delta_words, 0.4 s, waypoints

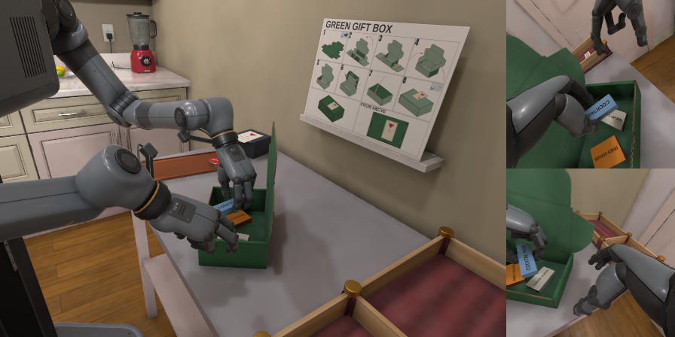R -74 392 480, 9 91 40, 98 0 -21, 84, tips 17 -4 124, 28 97 124, 6 97 125, -13 40 67. L -29 412 641, 0 100 0, -62 0 78, 25, tips 16 -24 124, 25 -65 125, 6 -65 125, -13 -42 57. Base. Camera 529, 2 45 89, 100 -4 0

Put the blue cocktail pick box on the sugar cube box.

R right 0 close 1t500500499i500499500m500500500r500500500 L down 30 near 13 tipaway 0 close 15t501491498i500504499m500504499r500501501 B500500500
